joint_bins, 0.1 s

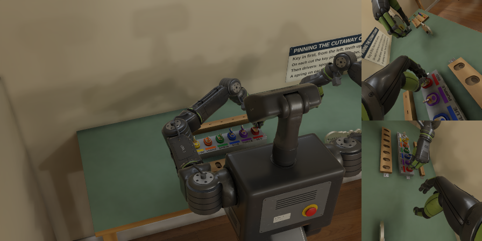R joints 79 76 -62 100 109 -76 -31, 445 -344 958, -1 -1 -100, 58 81 -1, 50, tips 15 14 124, 24 79 125, 6 79 125, -10 40 66, -21 39 60. L joints 80 1 -75 66 97 -65 -32, 480 -156 876, -4 -4 -100, 3 100 -4, 0, tips 15 -40 123, 24 -52 125, 6 -51 125, -10 -43 56, -22 -42 51. Torso joints 317. Base. Camera -745 488 1998, 75 -20 -63, -29 -96 -4

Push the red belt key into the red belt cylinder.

128 128 128 128 128 128 128 133 128 128 128 128 128 128 128 128 128 128 128 128 128 128 128 127 128 128 128 127 129 127 0 128 128 128 128 127 129 128 128 128 128 128 128 128 128 128 128 128 128 128
